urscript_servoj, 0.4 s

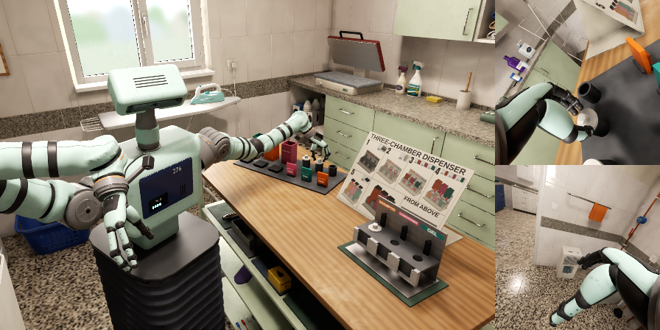R joints 11 126 36 144 -119 100 -78, 349 -260 339, 43 20 -88, 59 -80 11, 81, tips 13 -10 103, 18 89 104, 3 90 105. L joints -11 61 76 51 90 -100 -20, 138 820 71, 0 0 -100, -92 -39 0, 30, tips 13 -18 104, 18 -61 105, 3 -61 105. Torso joints 272. Base. Camera 853 -536 760, -59 69 -43, 77 64 -3
servoj([0.1865, 2.2028, 0.6238, 2.5087, -2.0800, 1.7393, -1.3628]) # right
rq_move(0) # right
set_thumb([0.013, -0.010, 0.103]) # right
set_index([0.018, 0.089, 0.104]) # right
set_middle([0.003, 0.090, 0.105]) # right
servoj([-0.1991, 1.0563, 1.3206, 0.8858, 1.5693, -1.7405, -0.3508]) # left
rq_move(160) # left
set_thumb([0.013, -0.018, 0.104]) # left
set_index([0.018, -0.061, 0.105]) # left
set_middle([0.003, -0.061, 0.105]) # left
set_torso([0.272])
set_base([0.000, 0.000, 0.0000])

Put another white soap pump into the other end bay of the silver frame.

rq_move(195) # left
set_thumb([0.013, -0.023, 0.104]) # left
set_index([0.017, -0.054, 0.105]) # left
set_middle([0.003, -0.055, 0.105]) # left
set_base([0.000, 0.000, -0.0001])
